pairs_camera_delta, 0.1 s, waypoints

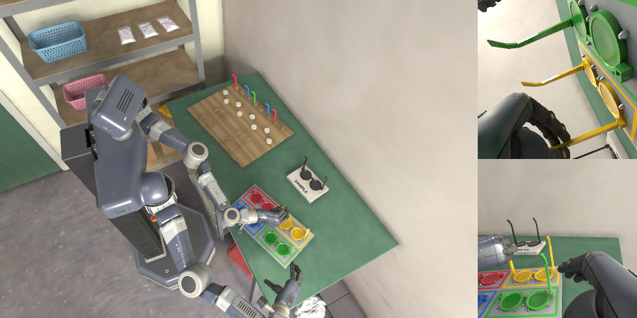R 153 426 1106, -20 -24 95, 86 -51 5, 96, tips 15 -12 123, 21 106 124, 4 106 125, -13 107 122, -28 104 102. L 188 215 1265, 68 -42 60, -72 -53 45, 2, tips 15 -37 125, 24 -53 126, 6 -55 125, -9 -41 63, -21 -40 57. Base. Camera 1274, 0 -55 -83

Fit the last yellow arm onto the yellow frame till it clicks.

R: position x=-1 y=-1 z=+0 rotation rx=+0.2 ry=-0.1 rz=-0.3 | L: position x=-1 y=-1 z=+2 rotation rx=+3.5 ry=+2.5 rz=+9.3 grip=-2 thumb thumb_x=+8 thumb_y=-47 thumb_z=-32 index index_x=-7 index_y=+26 index_z=-14 middle middle_x=-2 middle_y=+24 middle_z=-16 ring ring_x=-1 ring_y=+0 ring_z=-4 little little_x=+0 little_y=-1 little_z=-2 | base forward=+0 left=-1 turn_left=+0.0
